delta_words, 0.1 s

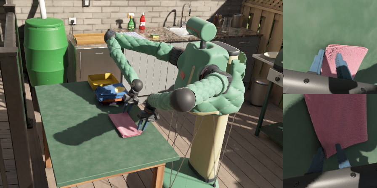R -44 1024 1811, -32 93 -15, -85 -36 -39, 28. L 64 1023 1595, -32 93 -15, -85 -36 -38, 28. Base. Camera 1856, 3 44 90, 100 -7 0

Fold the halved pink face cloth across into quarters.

R right 14 down 1 away 6 tipaway 1 tipright 3 L right 12 down 1 away 5 tipaway 1 tipright 3 B500500500
